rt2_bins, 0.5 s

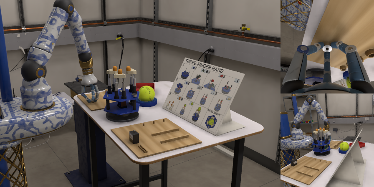R 388 181 26, 7 -13 -99, 100 0 7, 23, tips 0 -19 147, 17 10 147, -17 10 147. Base. Camera -172 -1566 650, 42 85 -31, 89 -45 -1

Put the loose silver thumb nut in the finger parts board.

0 128 128 128 128 128 128 179 128 116 128 137 134 129 118 134 128 128 128 128
